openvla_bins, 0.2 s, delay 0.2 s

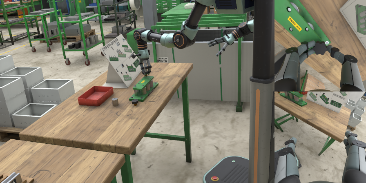R 519 -287 2154, -81 54 22, -16 -57 80, 126, tips 0 -75 146, 12 74 147, -12 74 147. L 49 -123 1984, 11 92 36, -43 -29 86, 30, tips 0 26 145, 12 -20 147, -12 -22 146. Base. Camera 722, -11 -92 -37

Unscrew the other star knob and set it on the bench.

128 128 128 128 128 128 255 128 128 128 128 128 128 128 128 128 128 130 129 128 128 128 77 128 130 128 128 125 128 128 125 128 128 128 128
